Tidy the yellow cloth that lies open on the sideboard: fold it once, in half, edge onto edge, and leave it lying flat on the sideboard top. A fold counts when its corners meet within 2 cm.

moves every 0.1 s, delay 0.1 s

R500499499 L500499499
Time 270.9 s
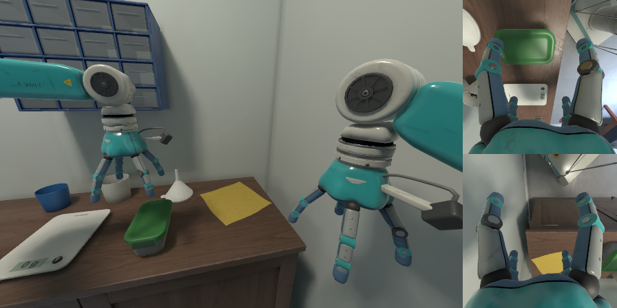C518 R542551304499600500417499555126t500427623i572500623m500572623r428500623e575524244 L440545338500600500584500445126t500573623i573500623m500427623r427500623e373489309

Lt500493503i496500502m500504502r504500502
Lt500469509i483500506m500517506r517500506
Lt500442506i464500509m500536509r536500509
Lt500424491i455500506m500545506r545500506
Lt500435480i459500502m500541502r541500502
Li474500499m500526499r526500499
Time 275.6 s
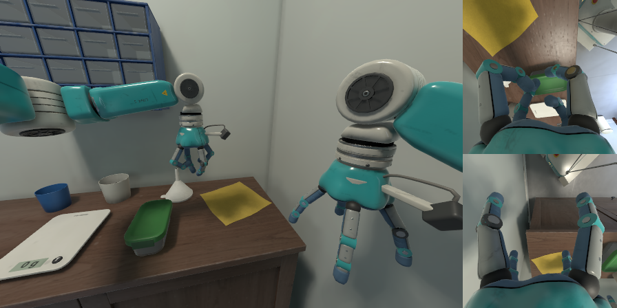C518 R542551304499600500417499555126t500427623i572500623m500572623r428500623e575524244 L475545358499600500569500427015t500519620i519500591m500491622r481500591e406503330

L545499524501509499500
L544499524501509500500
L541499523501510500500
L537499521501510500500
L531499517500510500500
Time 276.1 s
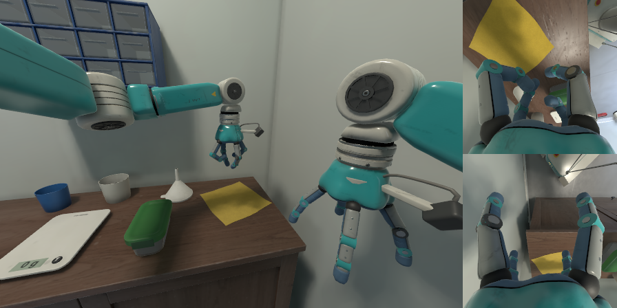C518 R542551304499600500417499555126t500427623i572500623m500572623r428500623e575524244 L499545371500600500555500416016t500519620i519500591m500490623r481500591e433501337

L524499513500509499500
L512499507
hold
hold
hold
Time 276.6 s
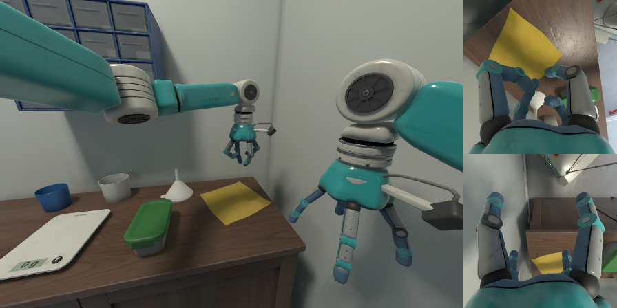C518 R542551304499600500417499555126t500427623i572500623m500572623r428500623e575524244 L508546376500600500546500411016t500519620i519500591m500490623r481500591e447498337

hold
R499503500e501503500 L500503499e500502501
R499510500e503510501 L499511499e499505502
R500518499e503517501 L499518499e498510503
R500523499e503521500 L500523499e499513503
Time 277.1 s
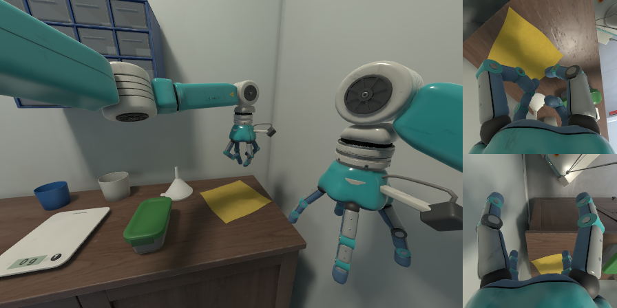C518 R542553304499600500417499555126t500427623i572500623m500572623r428500623e576523245 L508547376500600500546500411016t500519620i519500591m500490623r481500591e447496337

R500525499e503521499 L500524500e499515502
R499521499e503520500 L499521499500500500500e499516502
R499519499e502520501 L499519499e499517502
R500518499e502520501 L499518499e499517502
R500518499e502519501 L499518500e499516502
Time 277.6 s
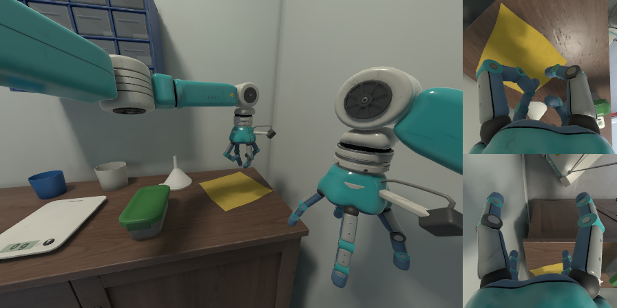C518 R542554304499600500417499555126t500427623i572500623m500572623r428500623e577523244 L508549376500600500546500411016t500519620i519500591m500490623r481500591e446493338

R500519499e502519501 L500518499e500516502
R499518500e502519501 L500518499e500516502
R499515500e503518502 L500515499e499515502
R499510499e503515503 L499510499e498511503
R500503499e503507502
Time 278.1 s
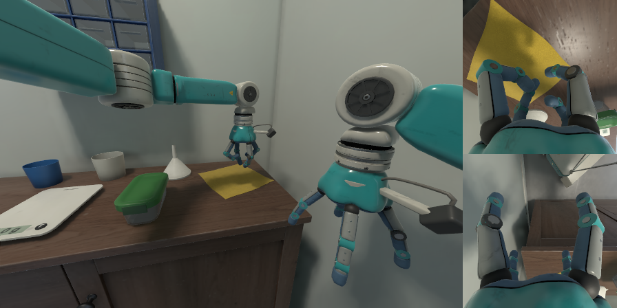C518 R542553304499600500417499555126t500427623i572500623m500572623r428500623e578522245 L508547376500600500546500411016t500519620i519500591m500490623r481500591e445491339

hold
hold
hold
hold
L500511502502500501500
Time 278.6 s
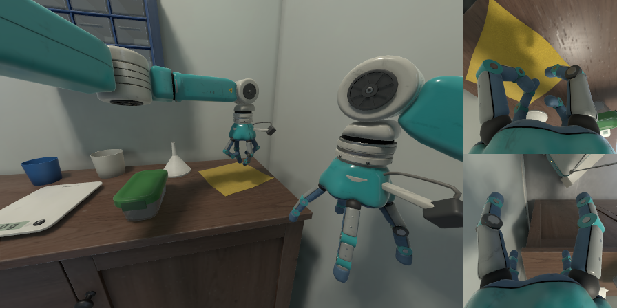C518 R542550304499600500417499555126t500427623i572500623m500572623r428500623e579521246 L507545376500600500546500411016t500519620i519500591m500490623r481500591e445489340

L499522505504500502500
L499528504504500502500
L499528502
L499525501501501501500
L499520500
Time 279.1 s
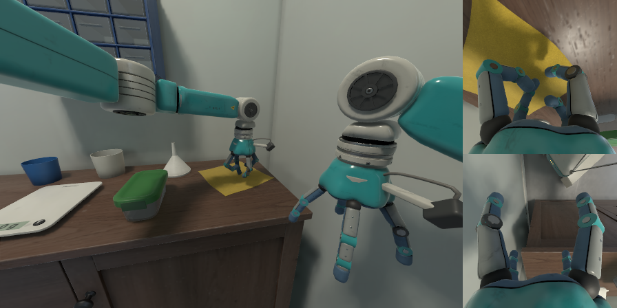C518 R542550304499600500417499555126t500427623i572500623m500572623r428500623e579521246 L507558378497600504546505411016t500519620i519500591m500490623r481500591e447494338

L500516499501500500500
L500511499
L499504499
hold
hold
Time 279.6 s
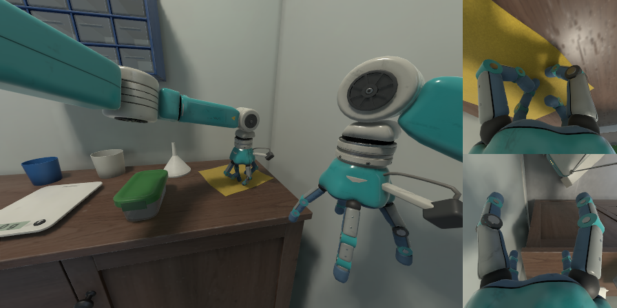C518 R542550304499600500417499555126t500427623i572500623m500572623r428500623e579521246 L507564378497600506546506411015t500519620i519500591m500491622r481500591e449498337

L500501493499502500500
L501501487499504500500
L500501482500504500500
L500501479500504500500
L500501475499503500500
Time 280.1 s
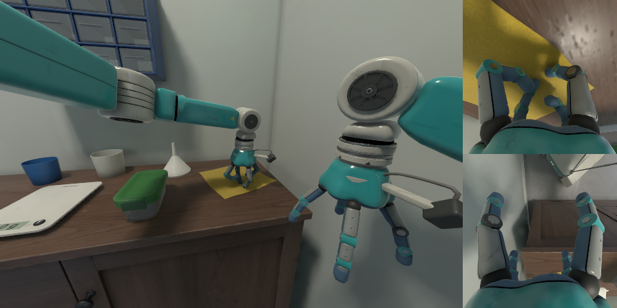C518 R542550304499600500417499555126t500427623i572500623m500572623r428500623e579521246 L508564373498600506542507409015t500519620i519500591m500491622r481500591e446498338

L501501473499503500500
L501501474
L500501475499502500500
L500501478
L500501482
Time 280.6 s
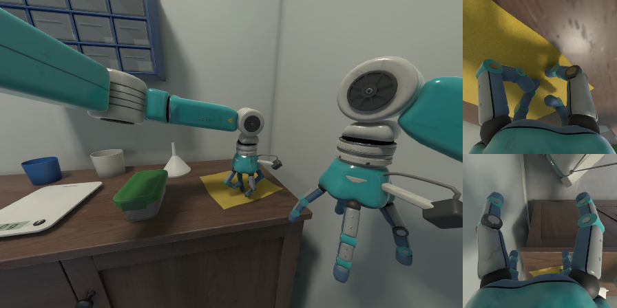C518 R542550304499600500417499555126t500427623i572500623m500572623r428500623e579521246 L509564360498600506537506407015t500519620i519500591m500491622r481500591e441498338

L500501489500501500500
hold
hold
hold
L498492499
L497481500
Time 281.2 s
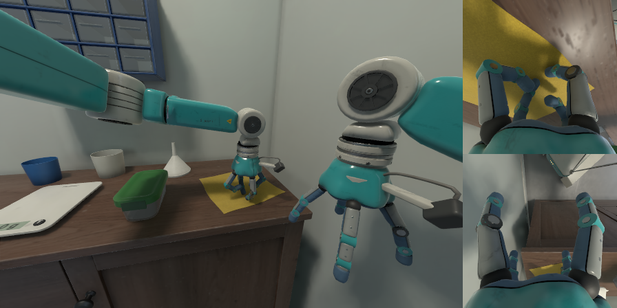C518 R542550304499600500417499555126t500427623i572500623m500572623r428500623e579521246 L509564357498600506536506407015t500519620i519500591m500491622r481500591e440499338

L495471503499499500500
L490467506
L482466513499498500500
L473469519499497499500
L466477524498496499500
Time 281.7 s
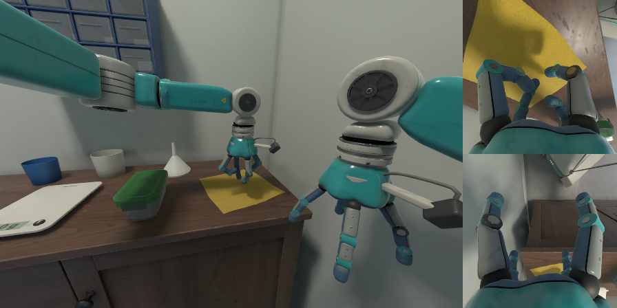C518 R542550304499600500417499555126t500427623i572500623m500572623r428500623e579521246 L504550360498600505538505408015t500519620i519500591m500490623r481500591e435491340

L462486527498496500500
L460493529498497500500
L461498528499498500500
L464500525499498499500
L468501523499498499500
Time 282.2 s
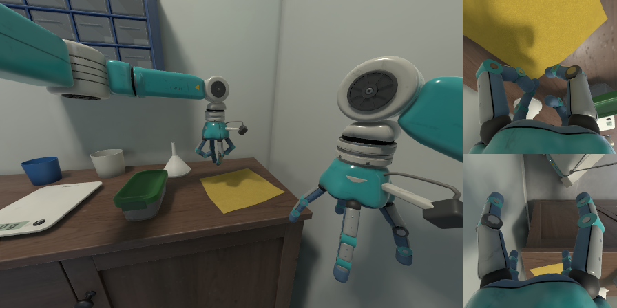C518 R542550304499600500417499555126t500427623i572500623m500572623r428500623e579521246 L484544375499600501544501410015t500519620i519500591m500490623r481500591e421486339

L473502519
L479502515500499500500
L487501508
hold
hold
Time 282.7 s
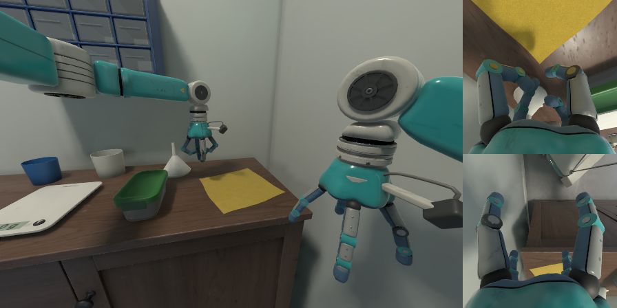C518 R542550304499600500417499555126t500427623i572500623m500572623r428500623e579521246 L471545384500600500546500411015t500519620i519500591m500490623r481500591e416486338

hold
hold
L499511501501500501500
L499523502
L499529501501499501500
L499528501502499501500
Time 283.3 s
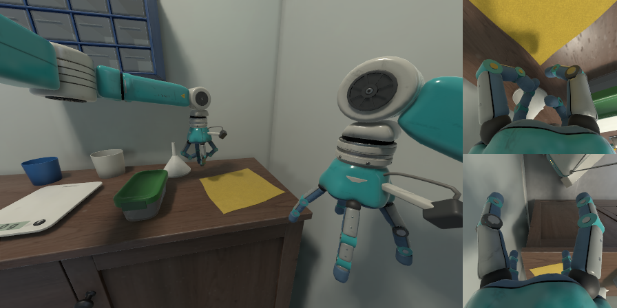C518 R542550304499600500417499555126t500427623i572500623m500572623r428500623e579521246 L471551385499600501546501411015t500519620i519500591m500490623r481500591e417488338

L499525500
L499521499
L499516499
L500510499
L500505499
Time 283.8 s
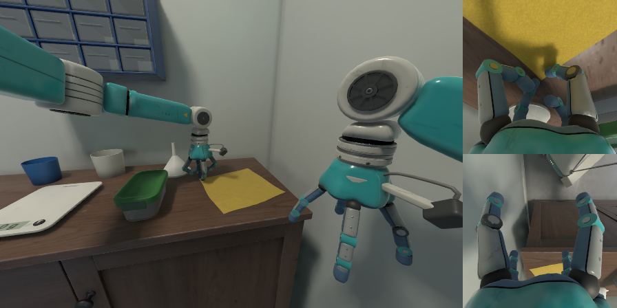C518 R542550304499600500417499555126t500427623i572500623m500572623r428500623e579521246 L471564386498600502547503412015t500519620i519500591m500491623r481500591e419494337

Lm500497502
L500504498m500496503
Lm500494504
Lt500491500m500497503
Lt500487501m500507498
Lt500487500m500511495
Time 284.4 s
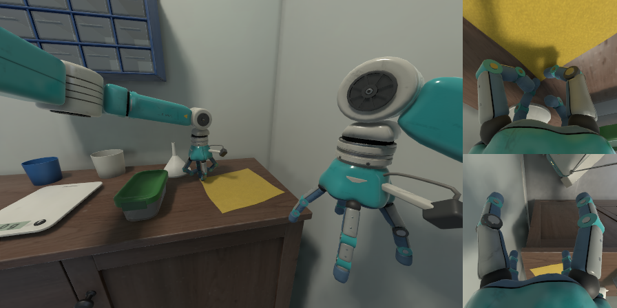C518 R542550304499600500417499555126t500427623i572500623m500572623r428500623e579521246 L471564386498600503547504412009t500515621i519500591m500492622r481500591e419495338

Lt500489498m500512494
Lm500513493
Lt500494498m500514492
Lt500494497m500515490
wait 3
L499499499499500500500
L499494499
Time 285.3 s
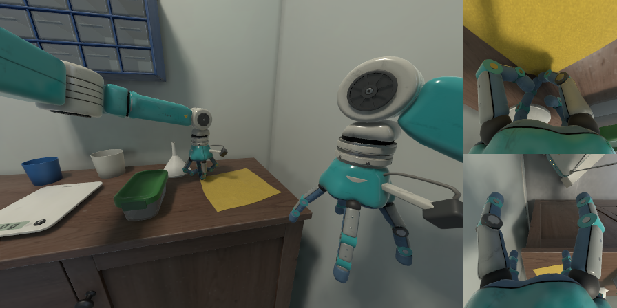C518 R542550304499600500417499555126t500427623i572500623m500572623r428500623e579521246 L471564386498600503546503412000t500506621i519500591m500495622r481500591e419495338

L499489499499500499500m500509494
L499485499499500499500m500502499
L499485500t500494497m500501499
L500487500499500500500m500501499
L500491500m500502499
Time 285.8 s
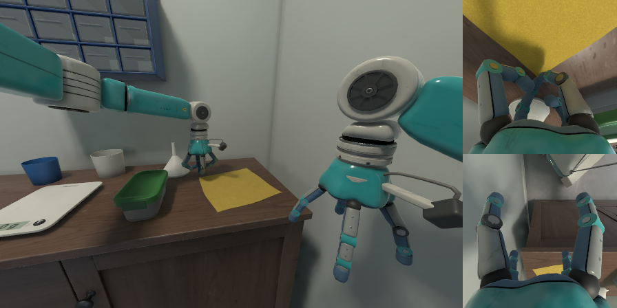C518 R542550304499600500417499555126t500427623i572500623m500572623r428500623e579521246 L471559386499600501546501411000t500505621i519500591m500496621r481500591e418492338

hold
hold
hold
L503491492
L506483484
L510480477500501499500
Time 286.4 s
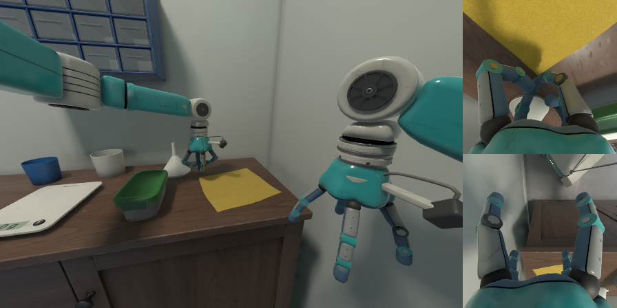C518 R542550304499600500417499555126t500427623i572500623m500572623r428500623e579521246 L471556384499600500546500411000t500505621i519500591m500495621r481500591e418491338

L513483471
L515487467
L516491464500501500500
L516494463
L516498463
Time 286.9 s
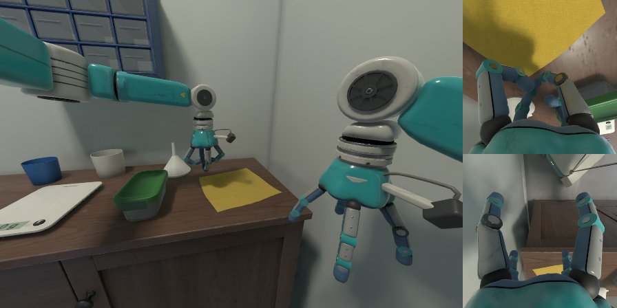C518 R542550304499600500417499555126t500427623i572500623m500572623r428500623e579521246 L479549368500600500545500411000t500505621i519500591m500495621r481500591e414487337

L517503463
L516507464499501500500
L515511466
L513514469500501500500
L510516475
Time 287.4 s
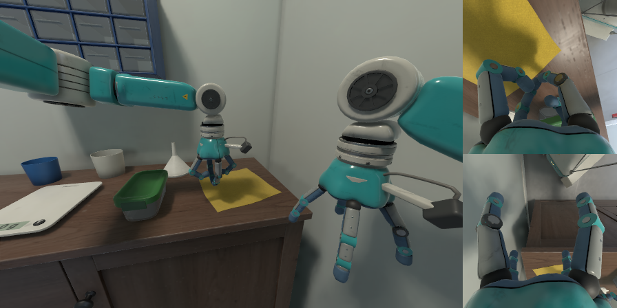C518 R542550304499600500417499555126t500427623i572500623m500572623r428500623e579521246 L487552349500600500544500410000t500505621i519500591m500495621r481500591e417490338

L508517481
L505516488
L503513493
L501507496
hold
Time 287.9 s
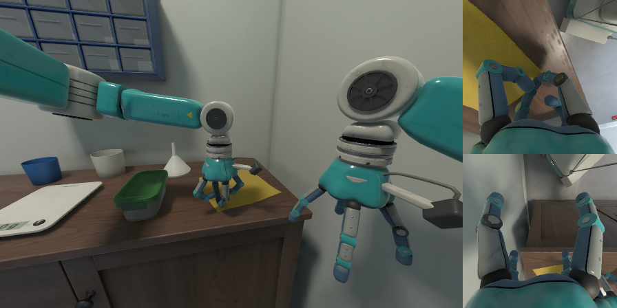C518 R542550304499600500417499555126t500427623i572500623m500572623r428500623e579521246 L492561340499600500543500410000t500505621i519500591m500495621r481500591e421497337

hold
Lt500506500m500495502
Lt500513502
Lt500513502
Lt500513501
Lt500512500
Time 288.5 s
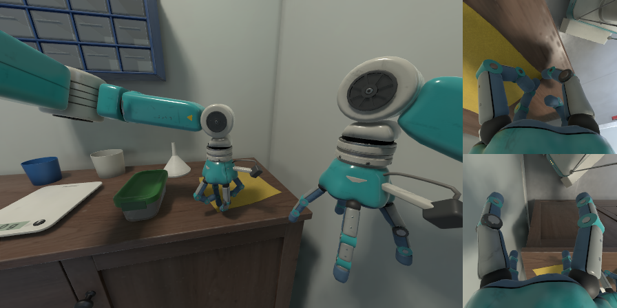C518 R542550304499600500417499555126t500427623i572500623m500572623r428500623e579521246 L492562340500600500543500410011t500515623i519500591m500491623r481500591e421497337

Lt500507499
Lt500502498
Lt500499498
hold
hold
L498488501
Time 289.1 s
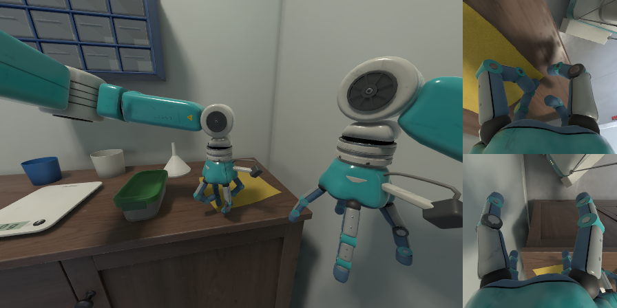C518 R542550304499600500417499555126t500427623i572500623m500572623r428500623e579521246 L492562340499600500543500410020t500524621i519500591m500490623r481500591e421497337

L497478505
L494473512t500501500
L490473520
L485477530
L481484537
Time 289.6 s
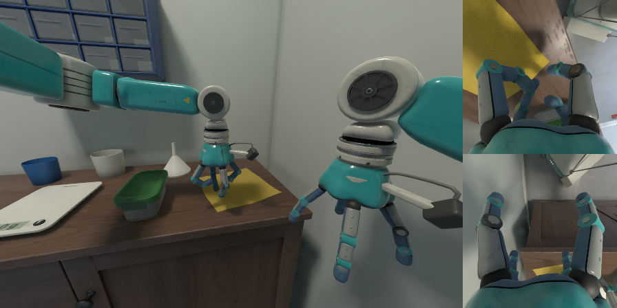C518 R542550304499600500417499555126t500427623i572500623m500572623r428500623e579521246 L489552345500600500543500410021t500525620i519500591m500490623r481500591e418491338

L479490541
L479494543
L479497544
L479500542
L481502538
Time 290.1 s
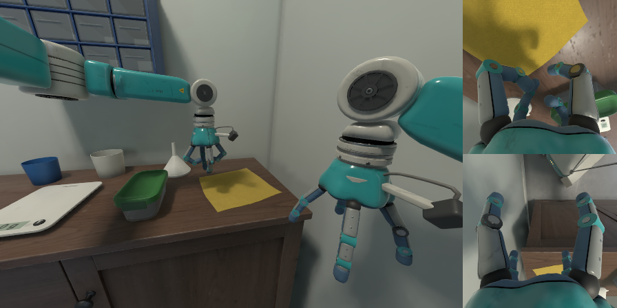C518 R542550304499600500417499555126t500427623i572500623m500572623r428500623e579521246 L478547368500600500543500410021t500525620i519500591m500490623r481500591e413486337

L483502534
L485502528
L488502522
L493500512
L498499503
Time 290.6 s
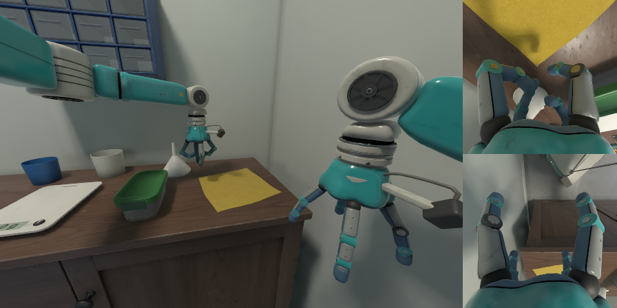C518 R542550304499600500417499555126t500427623i572500623m500572623r428500623e579521246 L469548386500600500543500410021t500525620i519500591m500490623r481500591e416487338

hold
hold
hold
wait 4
L501509500
L501520501500501501500
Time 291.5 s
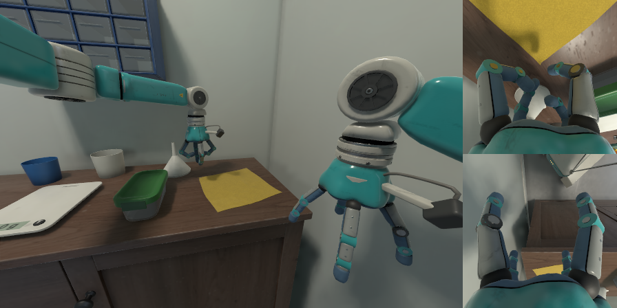C518 R542550304499600500417499555126t500427623i572500623m500572623r428500623e579521246 L469549387500600500543500410021t500525620i519500591m500490623r481500591e416487338

L501525500
L501523499501500500500
L500520499
L499517499
L500512499
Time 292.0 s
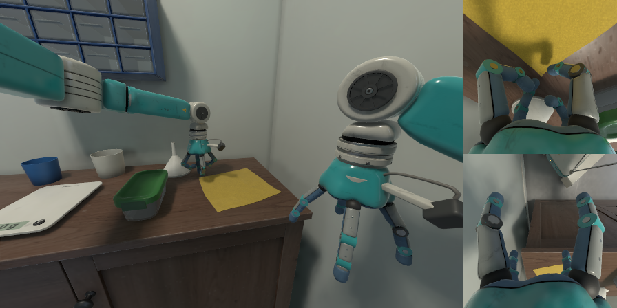C518 R542550304499600500417499555126t500427623i572500623m500572623r428500623e579521246 L470561387499600501543501410021t500525620i519500591m500490623r481500591e419493337

L500508500
L500505499
Lm500497502
Lm500495503
Lm500494504
Lt500491500m500497503
L500504498t500489503m500502501
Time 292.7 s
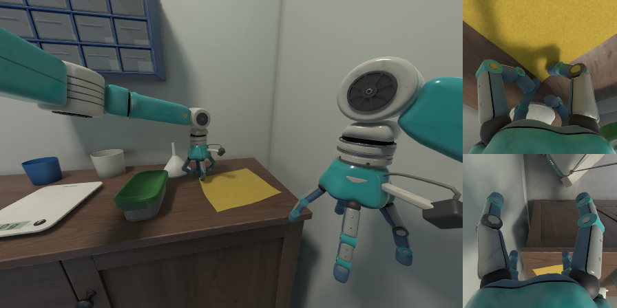C518 R542550304499600500417499555126t500427623i572500623m500572623r428500623e579521246 L470564388499600502543502410019t500525620i519500591m500492622r481500591e420495338

Lt500489502m500510496
Lt500486499m500512494
Lt500487497m500513493
Lm500504497
Lt500491497m500503498
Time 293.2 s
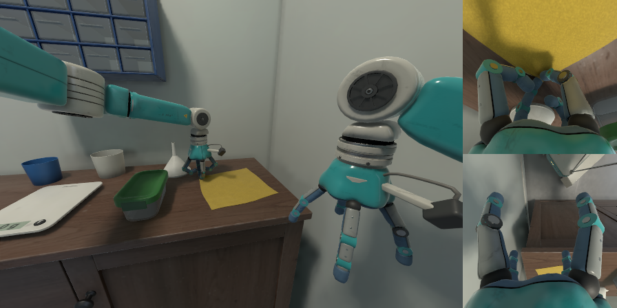C518 R542550304499600500417499555126t500427623i572500623m500572623r428500623e579521246 L470564387500600501543501410000t500509621i519500591m500496621r481500591e420495338

Lm500503498
hold
hold
L498500500
L498495500
L498490500499500500500
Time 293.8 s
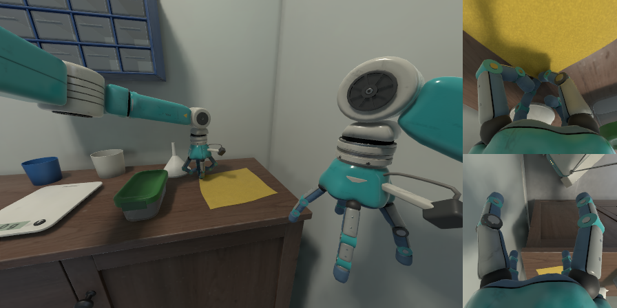C518 R542551304499600500417499555126t500427623i572500623m500572623r428500623e579521246 L470564388499600501543501410000t500506622i519500591m500493622r481500591e420495338

L499485499
L500485499
L500487499
L500492499
L500496500
